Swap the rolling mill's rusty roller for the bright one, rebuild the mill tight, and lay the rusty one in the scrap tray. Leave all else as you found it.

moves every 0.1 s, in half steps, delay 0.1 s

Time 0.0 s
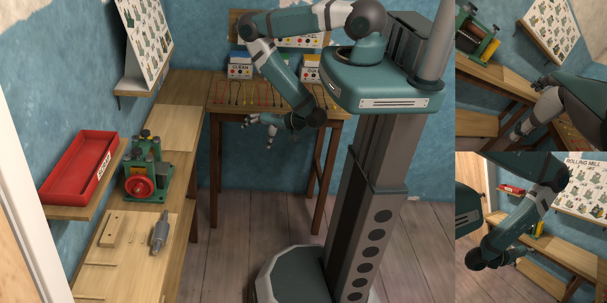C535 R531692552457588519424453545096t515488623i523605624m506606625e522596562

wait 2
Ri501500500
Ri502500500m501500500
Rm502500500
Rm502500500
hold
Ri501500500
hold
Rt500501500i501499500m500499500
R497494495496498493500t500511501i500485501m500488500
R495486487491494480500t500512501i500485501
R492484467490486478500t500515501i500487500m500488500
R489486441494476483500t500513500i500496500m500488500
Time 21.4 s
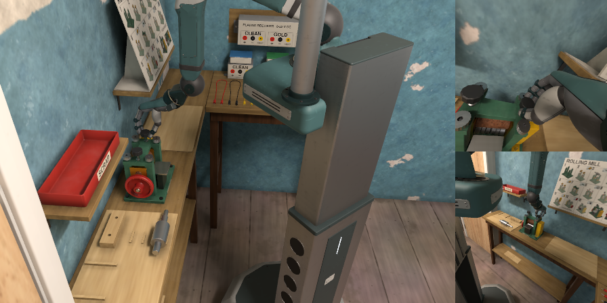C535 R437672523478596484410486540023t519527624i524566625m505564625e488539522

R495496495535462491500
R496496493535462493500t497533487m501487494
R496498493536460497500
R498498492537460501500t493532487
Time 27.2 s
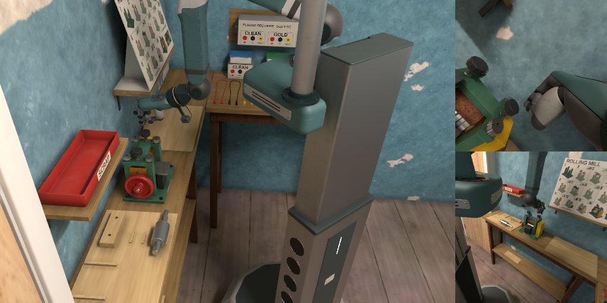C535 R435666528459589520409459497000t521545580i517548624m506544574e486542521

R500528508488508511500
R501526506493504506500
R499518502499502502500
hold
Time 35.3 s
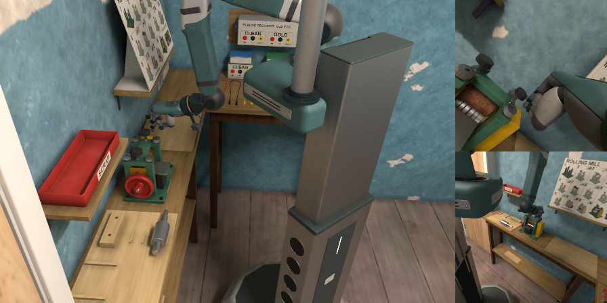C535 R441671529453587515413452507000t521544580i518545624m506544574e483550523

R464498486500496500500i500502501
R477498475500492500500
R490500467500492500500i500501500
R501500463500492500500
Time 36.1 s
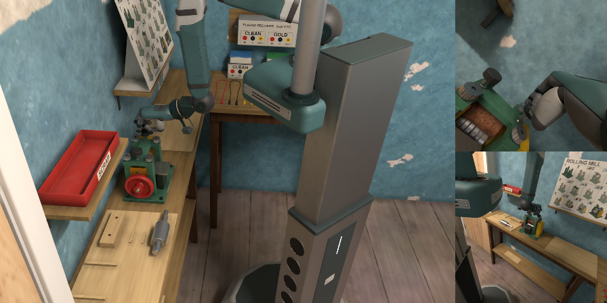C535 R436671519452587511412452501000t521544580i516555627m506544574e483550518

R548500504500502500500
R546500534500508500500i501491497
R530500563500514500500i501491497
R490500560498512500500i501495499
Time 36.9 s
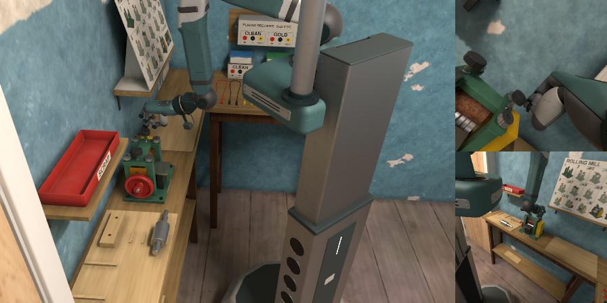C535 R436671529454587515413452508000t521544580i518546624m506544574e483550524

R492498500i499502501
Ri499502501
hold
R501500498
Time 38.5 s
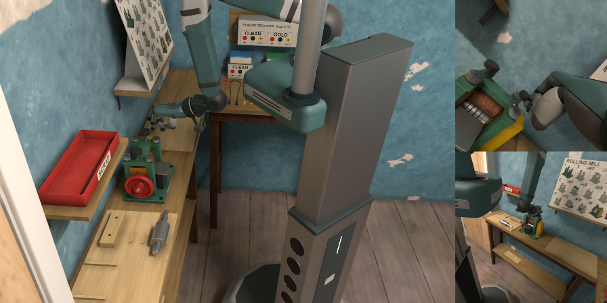C535 R444670526453587514413452506000t521544580i517547624m506544574e483550521

R451500508500502500500i500501500
R462498487500496500500
R478498477500494500500
R490500469500492500500
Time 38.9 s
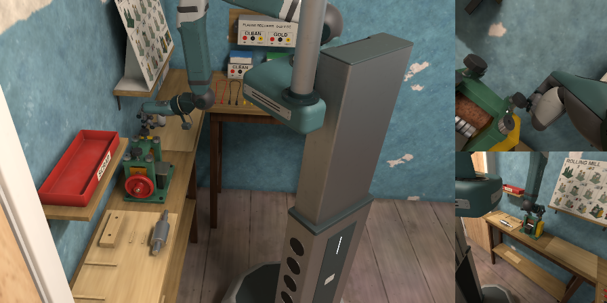C535 R435670528453587514412452506000t521544580i517547624m506544574e483549523

R501500463502492500500i500502501
R512500464500492500500i500501500
R522500474i500499500
R531500482500496500500i500497499
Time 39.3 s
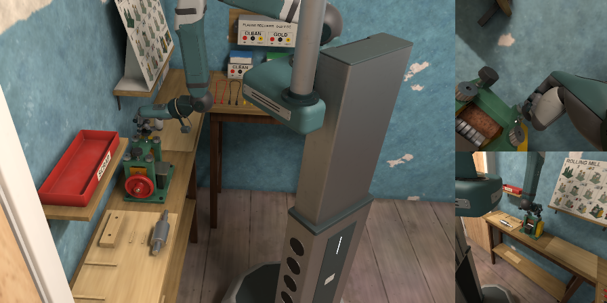C535 R435670520452587512412452501000t521544580i517551626m506544574e483549519

R539500492
R545500505500502500500i500496499
R539500534500508500500
R525500558500514500500i500498499
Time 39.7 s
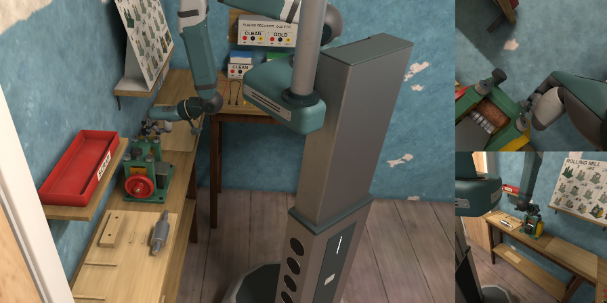C535 R443670519452587512412452501000t521544580i517548625m506544574e483550518

R488500552500512500500i500499500
R457502535500508500500i500501500
R448500515500502500500
R457498502
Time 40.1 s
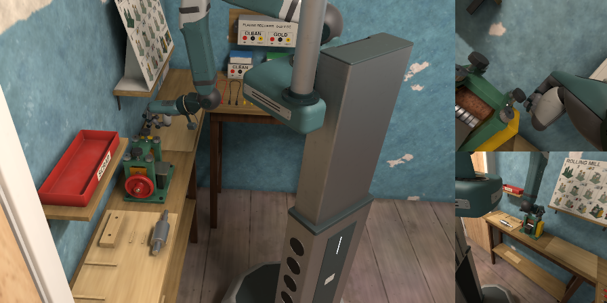C535 R438671529453587515413452508000t521544580i517546624m506544574e483550524

R477498498500498500500i500499500
hold
Ri500499500
Ri500501500
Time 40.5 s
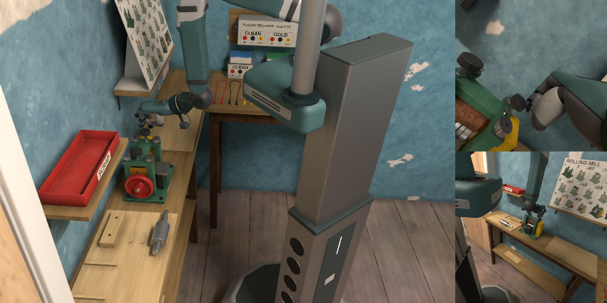C535 R434670529453587515413452507000t521544580i517547624m506544574e483550523

R500496500
R499478496
R496462484498498499500
R491462463495494495500i500502501
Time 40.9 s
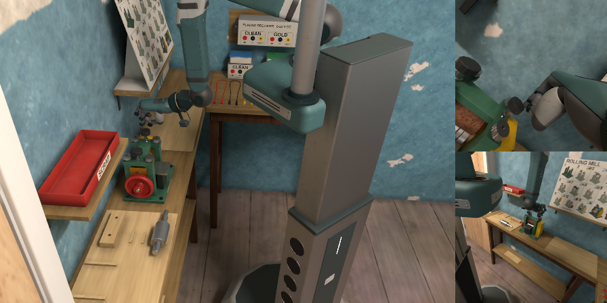C535 R434667528453587514413452507000t521544580i518545624m506544574e484548523

R488476443494490493500
R489492441494490493500
R495506446493492496500
R498514443492490494500
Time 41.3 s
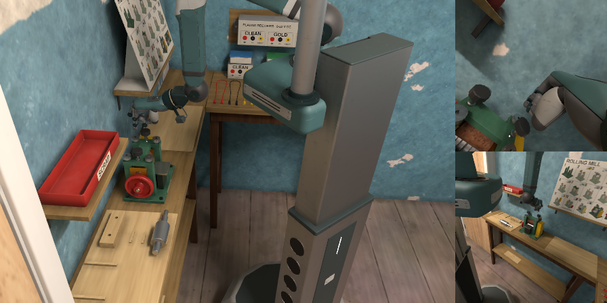C535 R432663517456590507410456503000t521544580i518547624m506544574e486540516

R500518434494488493500
R500522440495490495500
R500528457495494495500
R499526478497496497500
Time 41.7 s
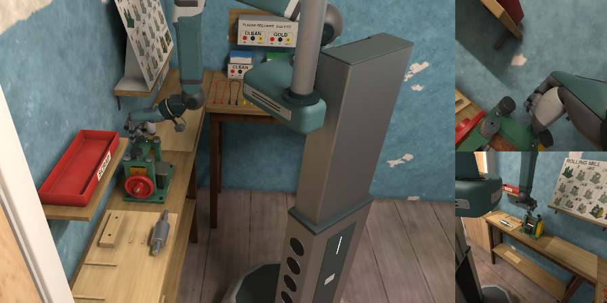C535 R432668504460592500408460499000t521544580i518547624m506544574e485542509

R500520492
hold
hold
R500500500
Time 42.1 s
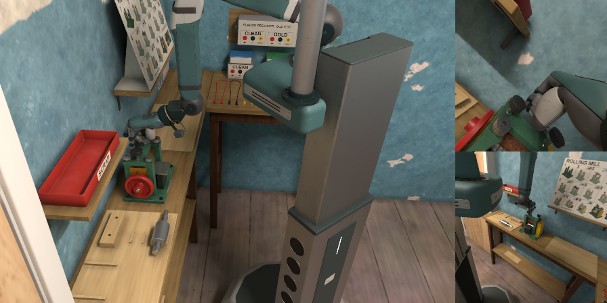C535 R431671502461592499408461498000t521544580i518547624m506544574e483546507

hold
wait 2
R503498481500496500500
R509498463500492500500
R511500460500492500500
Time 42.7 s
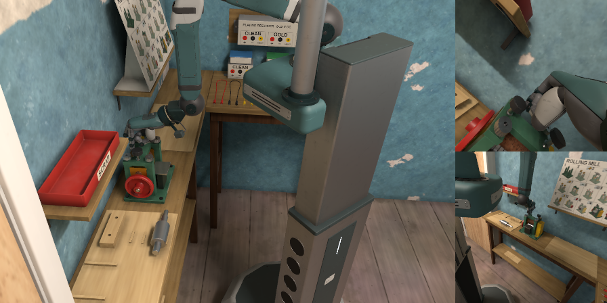C535 R432672501461592499408461497000t521544580i518548625m506544574e484546506

R515502468500492500500i500497499
R525500477500494500500
R535500485i500495498
R543500500i500493498
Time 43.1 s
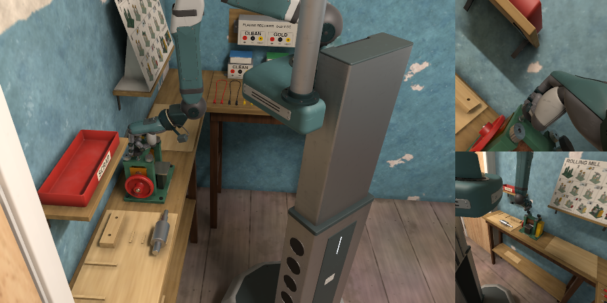C535 R434671494461592497408461492000t521544580i517553626m506544574e484546502

R547500517500502500500
R535500543500508500500i500494498
R511500561500514500500i500498499
R477502549500512498500i500501500
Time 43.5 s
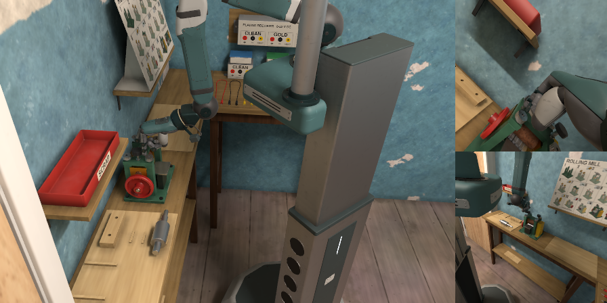C535 R442671497461592497408460493000t521544580i517546624m506544574e484546503

R451502527
R452498499
R465498482500496500500i500499500
R483498471500494502500i500501500
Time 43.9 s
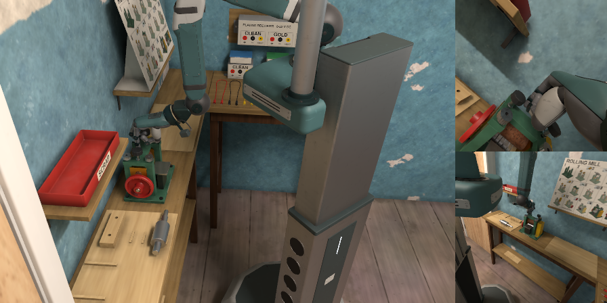C535 R435671503461592499408461498000t521544580i517547624m506544574e484546508

R498500466500492500500i500499500
R506500468500492500500i500498499
R518500471500494500500
R527500477500494500500
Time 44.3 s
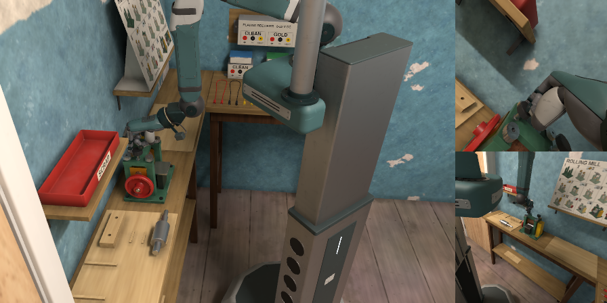C535 R432671496461592497408461494000t521544580i517551626m506544574e484546504

R535500485i501494498
R546500501i501494498
R547500517500502500500i501494498
R535502543500508500500i500496499
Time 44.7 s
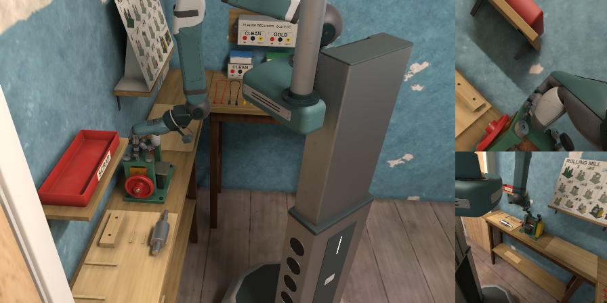C535 R438671492461592496408461491000t521544580i517549625m506544574e484545501

R512502559500514500500i500501500
R479500547500512498500
R451498527i499503501
R451498502i500501501
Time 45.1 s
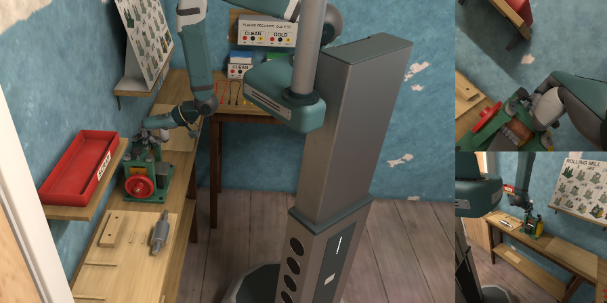C535 R440671502461592499408461498000t521544580i518545623m506544574e484546507

R467500481500496500500
R482500469500492502500i500501500
R498500466500492500500
R510500467500492500500
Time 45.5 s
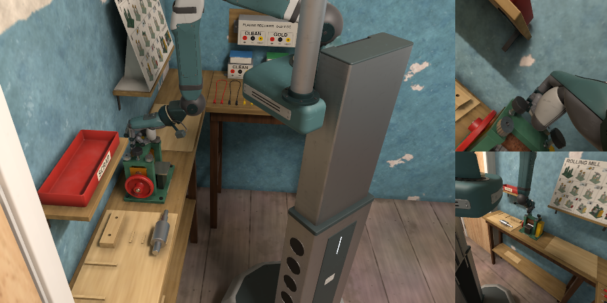C535 R432671500461592498408461496000t521544580i517549625m506544574e484546506

R518500471500494500500i500497499
R527500477500494500500
R538500487i501495499
R546500501
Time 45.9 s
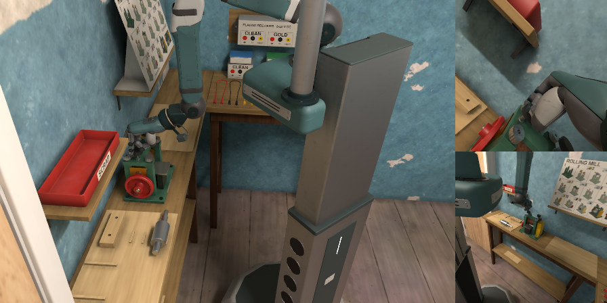C535 R434671493461592496408461492000t521544580i517551626m506544574e484545502

R547500517500502500500i501493498
R535500543500508500500i500494498
R513500563500514498500i500496498
R480502550500512498500i499500500
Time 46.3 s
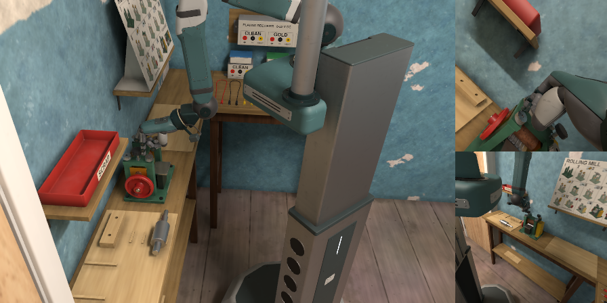C535 R442671497461592497408460493000t521544580i517547624m506544574e484546504

R452500524500506500500i500501500
R452498497500500500500
R464498480500496500500i500502501
R483500471500494500500i500499500
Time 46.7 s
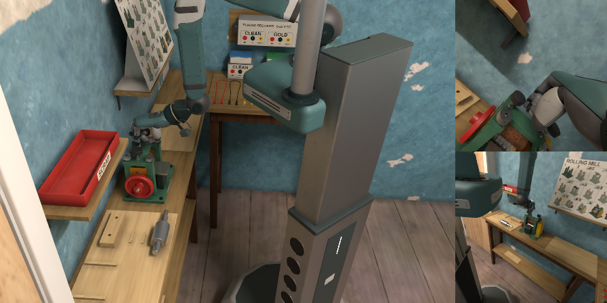C535 R435671503461592499408461499000t521544580i518546624m506544574e484545508

R498500467500492500500i500499500
R508500467500492502500i500498499
R516500471500494500500
R525500477500494500500i501495498
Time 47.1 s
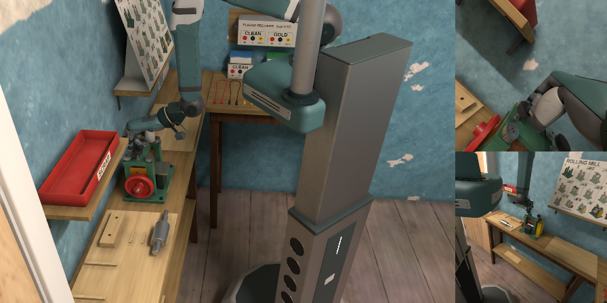C535 R432671496461592497408461494000t521544580i517552626m506544574e484546504

R535500485i501494498
R545500499i501494498
R549500517500502498500i501494498
R535500543500508500500
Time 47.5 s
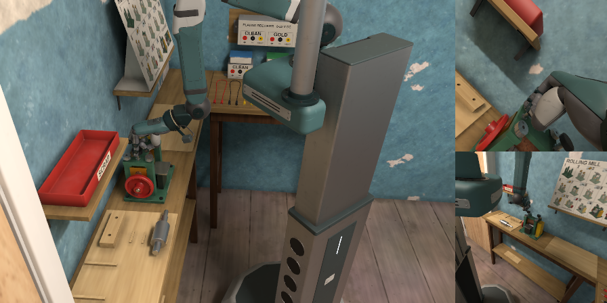C535 R438671492461592496409461491000t521544580i518548625m506544574e484545501

R511500559500512500500
R479502547500510500500i500501500
R451500527500506500500i499504501
R448498507
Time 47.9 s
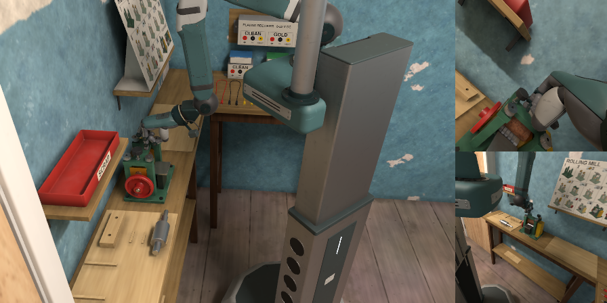C535 R440671502461592499408461498000t521544580i518544623m506544574e484546507

R459498494
R478498493500498500500i500502501
hold
hold
